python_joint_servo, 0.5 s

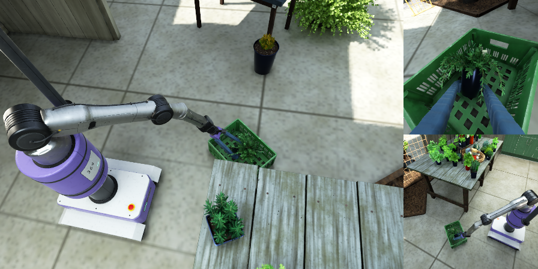R joints -41 115 37 94 -19 135, 812 506 61, 54 4 -84, -18 -97 -16, 81. Torso joints 24. Camera 861 -365 1888, -16 46 -87, 98 20 -8
arm.servo_j([-0.716, 1.998, 0.645, 1.639, -0.327, 2.362])
arm.gripper.move(0.081)
torso.move(0.024)

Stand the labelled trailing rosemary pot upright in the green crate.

arm.servo_j([-0.724, 2.001, 0.650, 1.651, -0.315, 2.268])
arm.gripper.move(0.074)
